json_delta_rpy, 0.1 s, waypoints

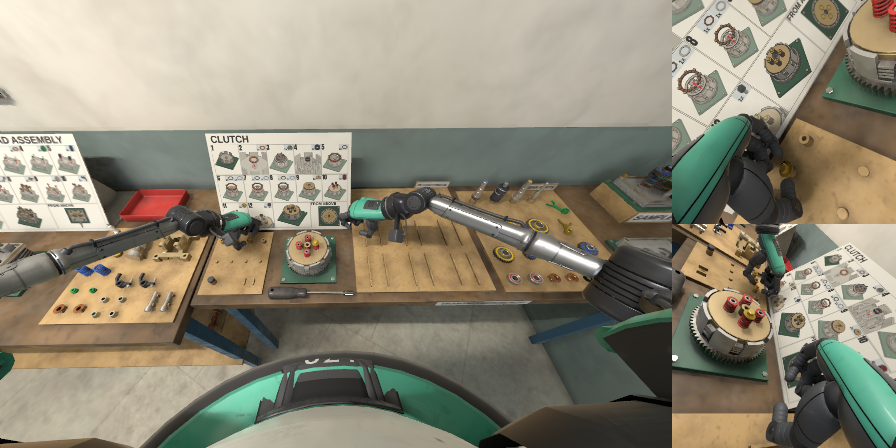R 468 -78 72, 8 16 -98, 46 87 18, 14, tips 17 26 106, 17 68 108, 6 43 74, -10 40 66, -21 39 60. L 495 248 12, -1 1 -100, -85 53 1, 16, tips 17 -26 106, 17 -69 108, 6 -43 74, -10 -40 66, -21 -39 60. Base. Head -3 51. Camera 80 -4 596, 62 -3 -78, -5 -100 0

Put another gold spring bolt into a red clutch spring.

{"right": {"position": {"x": -0.3, "y": 0.9, "z": -0.6}, "thumb": {"thumb_x": -0.1, "thumb_y": 0.2, "thumb_z": 0.0}, "index": {"index_x": -0.4, "index_y": -0.2, "index_z": 0.1}, "middle": {"middle_x": 0.0, "middle_y": 0.3, "middle_z": -0.2}, "ring": {"ring_x": 0.0, "ring_y": 0.1, "ring_z": 0.1}, "little": {"little_x": 0.2, "little_y": 0.0, "little_z": 0.1}}, "left": {"position": {"x": -0.1, "y": -0.1, "z": -3.4}, "rotation": {"roll": -0.8, "pitch": -0.4, "yaw": 0.0}, "thumb": {"thumb_x": 0.0, "thumb_y": -0.8, "thumb_z": -0.1}, "index": {"index_x": -0.2, "index_y": 0.8, "index_z": -0.1}, "middle": {"middle_x": 0.0, "middle_y": 0.0, "middle_z": 0.1}, "ring": {"ring_x": 0.0, "ring_y": 0.0, "ring_z": 0.2}, "little": {"little_x": 0.3, "little_y": 0.0, "little_z": 0.0}}, "base": {"forward": 0.3, "left": -0.2, "turn_left": 0.0}, "head": {"pan": -0.1, "tilt": -0.1}}
